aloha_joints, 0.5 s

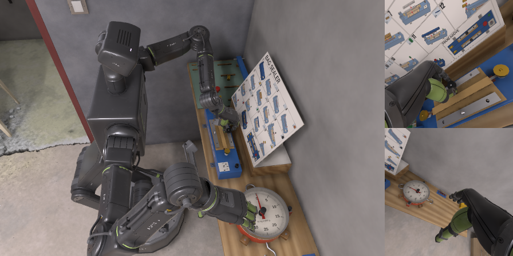R joints -10 99 63 93 97 -105 12, 343 -478 429, 0 0 -100, 100 0 0, 96, tips 15 -12 123, 21 106 124, 4 106 125, -13 107 122, -28 104 102. L joints 102 25 -114 115 53 -74 105, 468 53 79, 0 0 -100, -100 -7 0, 7, tips 21 -32 124, 15 -63 125, 7 -45 63, -10 -42 57, -22 -41 51. Torso joints 425. Base. Camera 232 -730 1095, 5 62 -79, 100 -5 3
[1.777, 0.428, -1.985, 2.012, 0.928, -1.300, 1.834, 0.07, 0.021, -0.032, 0.124, 0.015, -0.063, 0.125, 0.007, -0.045, 0.063, -0.010, -0.042, 0.057, -0.022, -0.041, 0.051, -0.173, 1.731, 1.100, 1.628, 1.699, -1.836, 0.204, 1.00, 0.015, -0.012, 0.123, 0.021, 0.106, 0.124, 0.004, 0.106, 0.125, -0.013, 0.107, 0.122, -0.028, 0.104, 0.102, 0.425, 0.000, 0.000, 0.000]

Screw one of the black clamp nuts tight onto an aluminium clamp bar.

[1.804, 0.546, -2.029, 2.029, 0.902, -0.991, 1.454, 0.00, 0.016, -0.068, 0.107, 0.022, -0.028, 0.106, 0.007, -0.044, 0.063, -0.010, -0.043, 0.056, -0.021, -0.041, 0.051, -0.172, 1.730, 1.100, 1.628, 1.699, -1.836, 0.203, 1.00, 0.015, -0.012, 0.123, 0.021, 0.106, 0.124, 0.004, 0.106, 0.125, -0.013, 0.107, 0.122, -0.028, 0.104, 0.102, 0.425, 0.000, 0.000, 0.001]
